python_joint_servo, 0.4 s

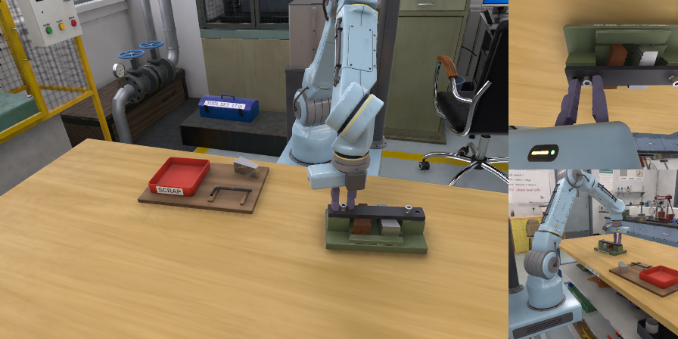R joints -35 28 -22 98 -6 67 -34, 535 168 80, -1 1 -100, -41 91 1, 19. Torso joints 364. Camera 1150 225 549, -78 -32 -53, -34 94 -7
arm.servo_j([-0.605, 0.480, -0.376, 1.707, -0.101, 1.170, -0.600])
arm.gripper.move(0.019)
torso.move(0.364)

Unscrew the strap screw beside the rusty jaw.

arm.servo_j([-0.776, 0.547, -0.647, 1.680, 0.043, 1.226, 0.178])
